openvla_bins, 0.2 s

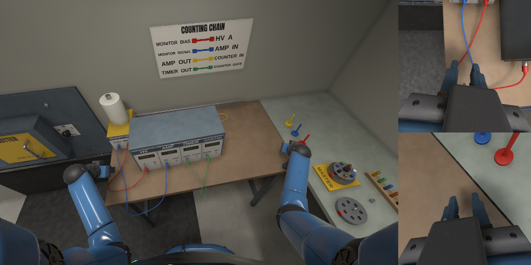R 481 85 966, 21 -1 98, 95 25 -20, 28. L -434 180 844, 1 14 99, 100 0 -1, 26. Base. Head 0 52. Camera 876, -1 -62 -79

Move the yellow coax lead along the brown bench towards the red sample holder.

128 128 128 128 128 128 75 128 128 128 128 128 128 69 130 125 131 128 128
